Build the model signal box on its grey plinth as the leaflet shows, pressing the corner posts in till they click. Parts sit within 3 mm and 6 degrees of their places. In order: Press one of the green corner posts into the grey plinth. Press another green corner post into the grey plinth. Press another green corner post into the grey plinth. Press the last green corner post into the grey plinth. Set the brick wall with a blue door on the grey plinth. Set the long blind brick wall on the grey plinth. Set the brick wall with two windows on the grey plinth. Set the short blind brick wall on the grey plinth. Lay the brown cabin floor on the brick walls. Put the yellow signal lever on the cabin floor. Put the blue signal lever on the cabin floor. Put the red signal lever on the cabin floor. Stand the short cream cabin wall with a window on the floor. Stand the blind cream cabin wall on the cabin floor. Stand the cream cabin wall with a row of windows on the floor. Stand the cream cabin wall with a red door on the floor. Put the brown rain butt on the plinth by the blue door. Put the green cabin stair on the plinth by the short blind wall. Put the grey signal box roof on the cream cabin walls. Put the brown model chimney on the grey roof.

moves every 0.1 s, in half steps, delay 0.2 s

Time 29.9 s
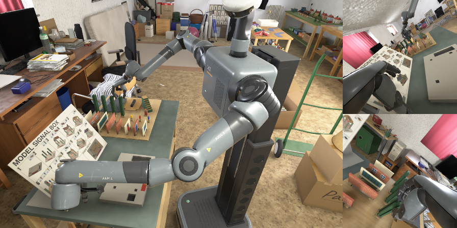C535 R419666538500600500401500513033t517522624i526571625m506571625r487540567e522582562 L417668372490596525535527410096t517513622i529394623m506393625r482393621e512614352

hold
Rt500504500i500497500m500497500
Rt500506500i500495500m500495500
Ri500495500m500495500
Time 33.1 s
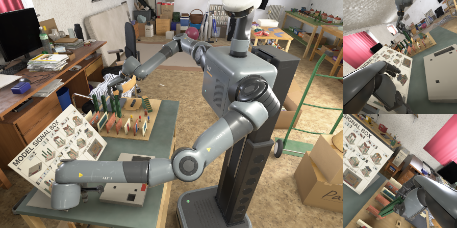C535 R424645497500600500401500511013t517532623i525561625m506561624r487542556e512589558 L417668372490596525535527410096t517513622i529394623m506393625r482393621e512614352

R515504390498498501500
R515506392498498501500
R513508393
R513510393
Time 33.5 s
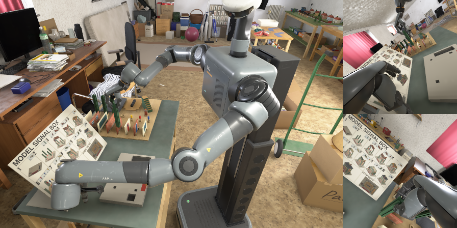C535 R427645473499600500401499510013t517532623i525561625m506561624r487542556e500603546 L417668372490596525535527410096t517513622i529394623m506393625r482393621e512614352

R513512393498498501500e451536424
R513514393e454528421
R514516394
R515518396500498500500
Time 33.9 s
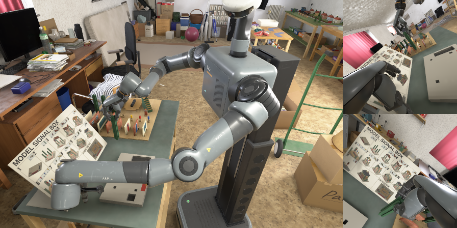C535 R430648449499600499400499509013t516532623i525561625m506561624r487542556e489611529 L417668372490596525535527410096t517513622i529394623m506393625r482393621e512614352

R514520394
R514522394498498501500
R515524396e482510411
R516524398e486504409
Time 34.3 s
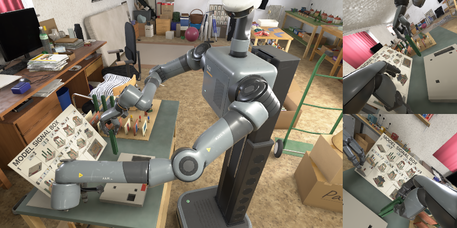C535 R433652426499600499400499508013t516532623i525561625m506561624r487542556e482617509 L417668372490596525535527410096t517513622i529394623m506393625r482393621e512614352

R516526398e492504409
R513530403
R511528426
R507522450498498501500
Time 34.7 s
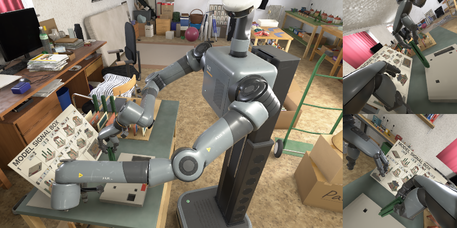C535 R436658403499600499400499508013t516532623i525561625m506561624r487542556e481618488 L417668372490596525535527410096t517513622i529394623m506393625r482393621e512614352

R502512478
hold
R501500502
hold
